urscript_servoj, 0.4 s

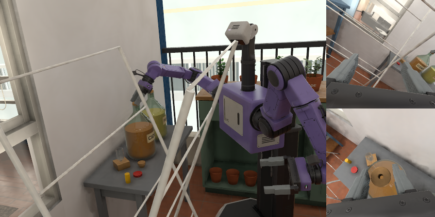R joints 145 78 58 112 70 81 -2, 543 -343 324, 63 14 -77, 22 -98 0, 51. L joints 164 25 -89 130 120 -136 90, 247 470 255, 89 -44 -12, -37 -85 39, 94. Torso joints 528. Base. Camera 713 1194 780, -19 -93 -32, -97 23 -9
servoj([2.5268, 1.3661, 1.0089, 1.9594, 1.2296, 1.4198, -0.0288]) # right
rq_move(117) # right
servoj([2.8577, 0.4400, -1.5576, 2.2735, 2.1018, -2.3821, 1.5734]) # left
rq_move(0) # left
set_torso([0.528])
set_base([0.000, 0.000, 0.0000])

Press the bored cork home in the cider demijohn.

servoj([2.5329, 1.3594, 1.0124, 1.9528, 1.2332, 1.4296, -0.0340]) # right
rq_move(226) # right
servoj([2.8571, 0.4408, -1.5574, 2.2739, 2.1019, -2.3821, 1.5721]) # left
